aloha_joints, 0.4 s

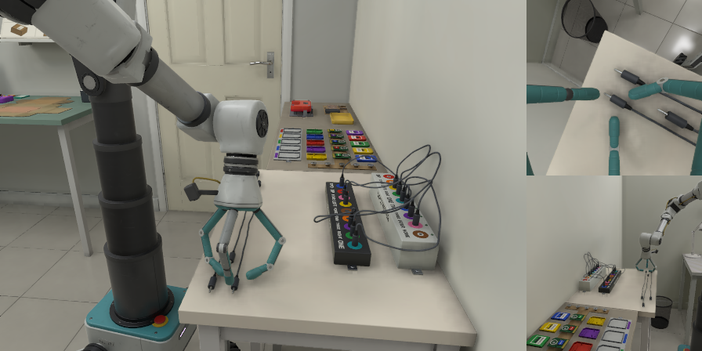R joints 69 49 -122 111 48 -74 -13, 428 -325 -2, 3 -35 -93, -7 93 -36, 44, tips 0 -29 168, 24 14 167, -24 14 168. Torso joints 514. Base. Camera 611 -817 426, -24 90 -38, 97 25 0
[1.207, 0.853, -2.123, 1.937, 0.833, -1.299, -0.231, 0.25, 0.000, -0.029, 0.168, 0.024, 0.014, 0.167, -0.024, 0.014, 0.168, 0.514, 0.000, 0.000, 0.000]

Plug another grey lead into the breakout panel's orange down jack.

[1.181, 0.831, -2.117, 1.891, 0.835, -1.280, -0.217, 0.16, 0.000, -0.020, 0.168, 0.017, 0.010, 0.167, -0.017, 0.010, 0.168, 0.514, 0.000, 0.000, 0.000]
